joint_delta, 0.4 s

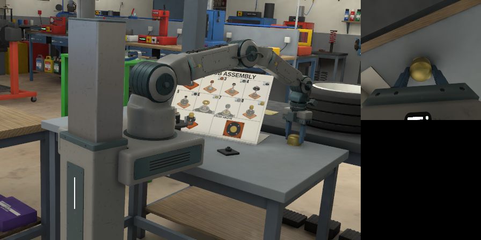R joints 6 72 -8 44 9 64 -4, 758 -107 845, 1 0 -100, -15 -99 0, 56. Torso joints 555. Base. Camera -823 -954 1290, 71 67 -22, 69 -72 6

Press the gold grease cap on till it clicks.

R498464502558498478486489 B500500500
